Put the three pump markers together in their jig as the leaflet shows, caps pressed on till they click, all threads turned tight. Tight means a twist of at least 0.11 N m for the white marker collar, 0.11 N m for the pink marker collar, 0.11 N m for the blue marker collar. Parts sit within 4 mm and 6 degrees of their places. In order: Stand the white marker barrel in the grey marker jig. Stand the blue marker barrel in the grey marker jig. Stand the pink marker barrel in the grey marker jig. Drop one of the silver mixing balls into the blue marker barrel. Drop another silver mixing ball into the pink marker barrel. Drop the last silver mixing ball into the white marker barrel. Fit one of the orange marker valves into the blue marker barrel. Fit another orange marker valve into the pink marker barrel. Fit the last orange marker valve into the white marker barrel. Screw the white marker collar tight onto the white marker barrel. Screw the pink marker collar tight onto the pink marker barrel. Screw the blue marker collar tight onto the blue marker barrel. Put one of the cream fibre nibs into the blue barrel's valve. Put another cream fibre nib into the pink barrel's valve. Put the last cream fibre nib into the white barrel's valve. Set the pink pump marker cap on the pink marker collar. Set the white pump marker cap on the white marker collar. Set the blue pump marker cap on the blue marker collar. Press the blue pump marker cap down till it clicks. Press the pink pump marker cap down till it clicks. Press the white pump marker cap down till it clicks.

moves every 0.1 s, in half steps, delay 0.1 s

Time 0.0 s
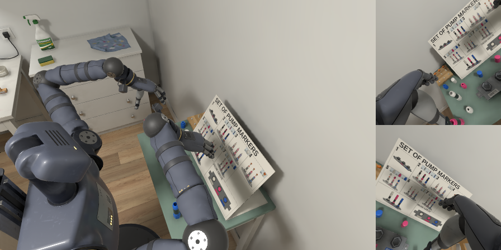C548 R499669369500600500596500527096t515488623i521606624m504606625r487607622l472604602e504631287 L455671437500600500404500473096t515512623i521394624m504394625r487393622l472396602e355643443

hold
R500498500 L500498500
R500490500e500490500 L500490500e500490500
R500480500e500480500 L500480500e500480500
R499472498e500472500 L499472498e500472500
R499466498e500466500 L499466498e500464500
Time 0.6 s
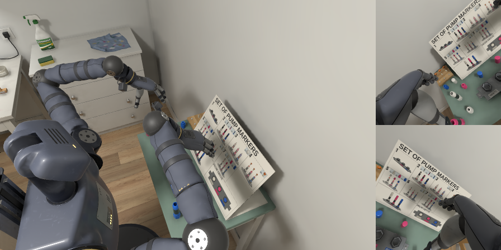C548 R499666369500600500596500527096t515488623i521606624m504606625r487607622l472604602e504629287 L455668437500600500404500473096t515512623i521394624m504394625r487393622l472396602e355641443

R500458500e500458500 L502458499e500458500
R500450500e499454498 L500450500e503456500
R500448500e497454500 L500448500e504458502
R500454500e500458500 L500454500e501460502
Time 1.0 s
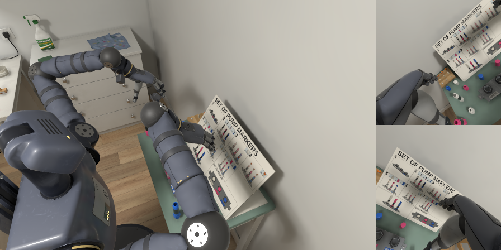C548 R499657369500600500596500527096t515488623i521606624m504606625r487607622l472604602e504620287 L455659437500600500404500473096t515512623i521394624m504394625r487393622l472396602e355632443

R500460500e502460499 L500460500e500460500
R500462500e502460499 L500460500e500460500
R500460497e500458500 L500460500e500458500
R500458497e500458500 L500458500e500456500
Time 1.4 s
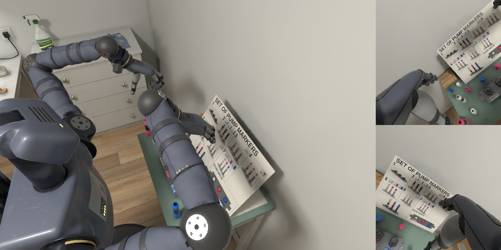C548 R499647369500600500596500527096t515488623i521606624m504606625r487607622l472604602e503611288 L455649437500600500404500473096t515512623i521394624m504394625r487393622l472396602e355623443

R500456500e500458500 L499456498e500456500
R500456500e500456500 L499456498e500458500
R500456500e500456500 L500456500e500456500
R500456500e500456500 L500456500e500456500
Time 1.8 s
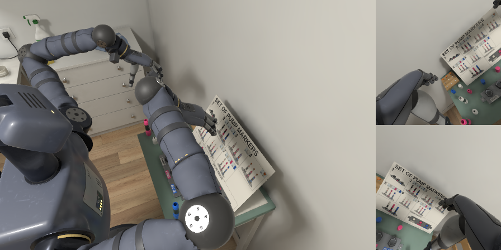C548 R499638369500600500596500527096t515488623i521606624m504606625r487607622l472604602e503601287 L455640437500600500404500473096t515512623i521394624m504394625r487393622l472396602e355613443

R500456500e500456500 L500456500e500456500
R500456500e500456500 L502456499e500456500
R499456498e500458500 L502456499e500456500
R499460498e500460500 L500460500e499458498
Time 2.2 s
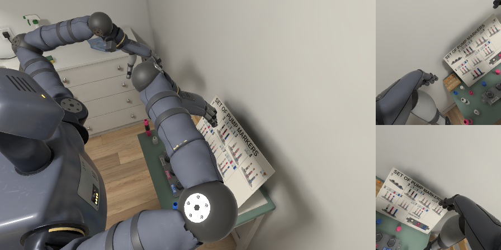C548 R499628369500600500596500527096t515488623i521606624m504606625r487607622l472604602e503592287 L455630437500600500404500473096t515512623i521394624m504394625r487393622l472396602e355604443

R500462500e500460500 L500462500e499460498
R500462500e500460500 L499462498e500462500
R500460500e500460500 L499460498e500462500
R500460500e500460500 L500458500e500460500
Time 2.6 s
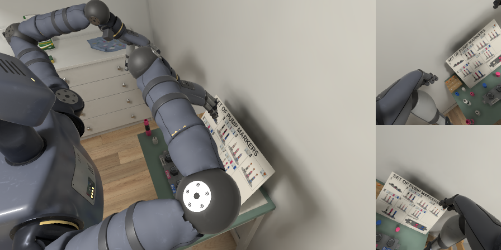C548 R498619369500600500596500527096t515488623i521606624m504606625r487607622l472604602e503583287 L455621437500600500404500473096t515512623i521394624m504394625r487393622l472396602e355595443

R502460499e500460500 L500460500e500460500
R502460499e500460500 L500460500e500460500
R500460500e500460500 L500460500e500460500
R499464498e501462502 L500464500e499460498
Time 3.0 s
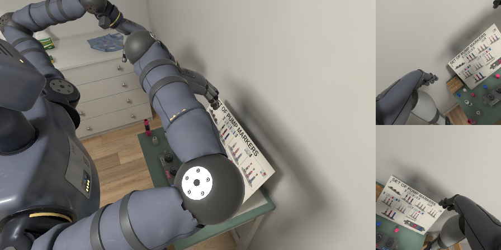C548 R499610369500600500596500527096t515488623i521606624m504606625r487607622l472604602e503574287 L455612437500600500404500473096t515512623i521394624m504394625r487393622l472396602e355586443

R499472498e503466500 L500472500e496462498
R500480500e503476500 L499480498e497472500
Le499486498
R500498500 L502498499
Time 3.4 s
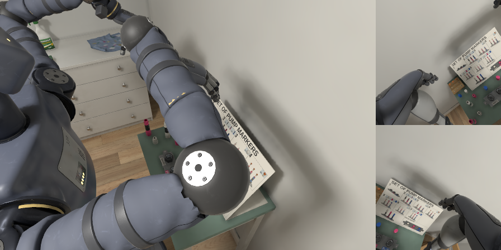C548 R498604369500600500596500527096t515488623i521606624m504606625r487607622l472604602e504567287 L455606437500600500404500473096t515512623i521394624m504394625r487393622l472396602e355578443

hold
hold
hold
hold
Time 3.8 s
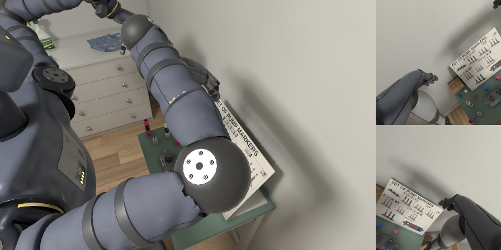C548 R499604369500600500596500527096t515488623i521606624m504606625r487607622l472604602e504567288 L455606437500600500404500473096t515512623i521394624m504394625r487393622l472396602e355578443

B500500506
B500500521
L498498501 B500500538
B500500547
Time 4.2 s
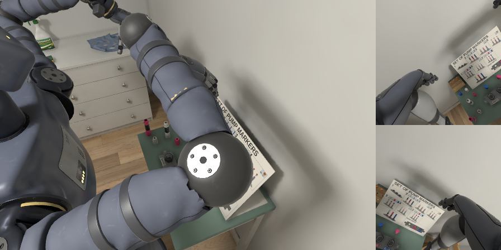C548 R497604373500600500595500531096t515488623i521606624m504606625r487607622l472604602e505567290 L451606439500600500405500469096t515512623i521394624m504394625r487393622l472396602e352578442

R495498504 L493500504 B500500542
L496500501 B500500525
hold
L509498492
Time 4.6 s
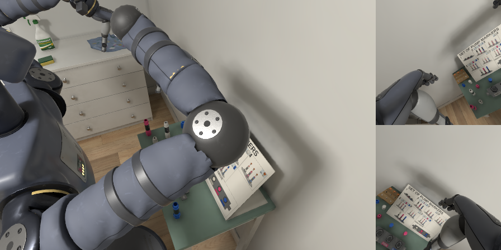C548 R490603384500600500591500541096t515488623i521606624m504606625r487607622l472604602e507566303 L437606445500600500409500459096t515512623i521394624m504394625r487393622l472396602e337578435

R508500493
hold
hold
L495500504
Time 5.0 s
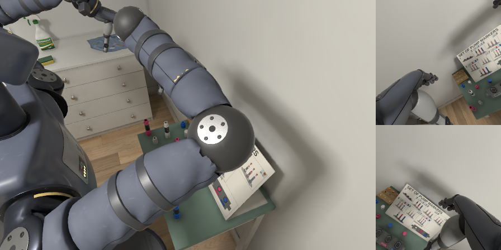C548 R491604382500600500592500540096t515488623i521606624m504606625r487607622l472604602e508566302 L439606444500600500408500460096t515512623i521394624m504394625r487393622l472396602e338578436

hold
hold
hold
hold
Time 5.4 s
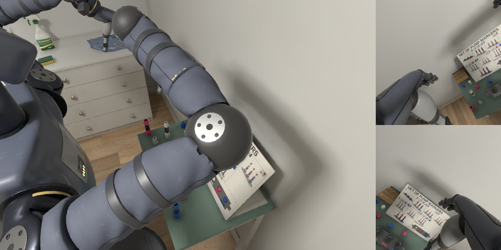C548 R491603382500600500592500540096t515488623i521606624m504606625r487607622l472604602e508566302 L438606444500600500408500460096t515512623i521394624m504394625r487393622l472396602e338578436

R497502500500500503500
R492508499498498507500
R486514496499498511500e505504493
R484518493499498517500e505502488
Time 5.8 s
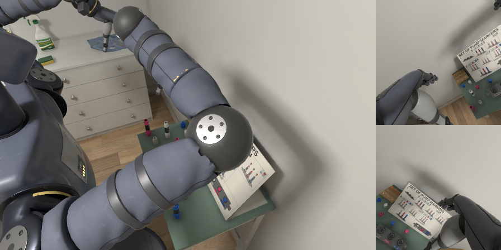C548 R489605382496600499591504541096t515488623i521606624m504606625r487607622l472604602e508567302 L438606444500600500408500460096t515512623i521394624m504394625r487393622l472396602e338578436

R478520490498496523500e507504486
R470524489498496528500e511510485
R463526487499498533500e513514484
R459526485498498538500e514516480
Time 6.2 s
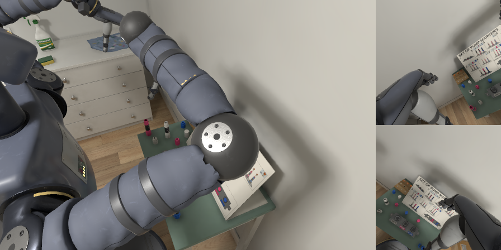C548 R483610380478598498588521543096t515488623i521606624m504606625r487607622l472604602e509568300 L438606444500600500408500460096t515512623i521394624m504394625r487393622l472396602e338578436

R452524484498498544500e515516477
R445520479498500549500e515518474
R439512478499502554500e516520473
R436504478500506558500e515522471
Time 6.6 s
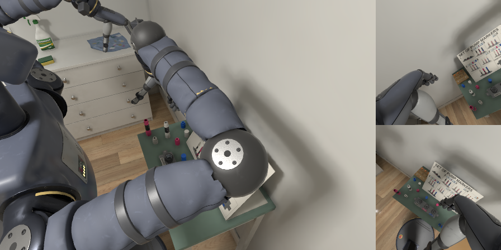C548 R470614376446584497575550543096t515488623i521606624m504606625r487607622l472604602e512572295 L438606444500600500408500460096t515512623i521394624m504394625r487393622l472396602e338578436

R434494478498508562500e515524469
R435482479496512566500e515526469
R438468482495516571500e515526466
R446454486494520573500e514528464
